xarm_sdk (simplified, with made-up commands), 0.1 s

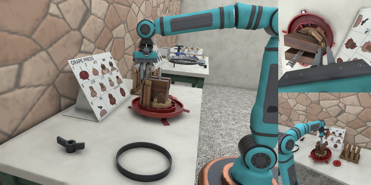R 633 -21 188, 1 0 -100, 91 41 0, 14. Base. Camera 465 961 418, 18 -94 -30, -98 -20 5
arm.set_servo_cartesian([633.0, -20.7, 188.0, 179.8, 0.4, 114.5])
arm.set_gripper_position(107)
base.move(0.0, 0.0, 0.0)

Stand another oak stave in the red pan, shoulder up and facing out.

arm.set_servo_cartesian([639.1, -36.9, 233.5, 179.8, 0.3, 126.5])
